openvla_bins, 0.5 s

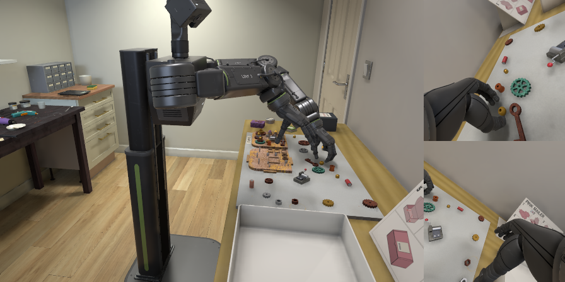R 239 5 842, 0 94 35, 93 12 -33, 81, tips 13 -10 103, 18 89 104, 3 90 105, -11 90 102, -24 88 86. L 426 66 1134, 0 94 34, -71 -24 66, 29, tips 13 -19 104, 20 -60 105, 6 -60 105, -8 -34 55, -18 -32 50. Base. Camera 1314, 0 -94 -35

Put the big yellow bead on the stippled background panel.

128 128 128 128 128 128 255 128 128 128 128 128 128 128 128 128 128 128 128 128 128 128 129 137 131 128 128 128 92 128 128 128 128 128 128 128 128 128 128 128 128 128 128 128 128 128 128
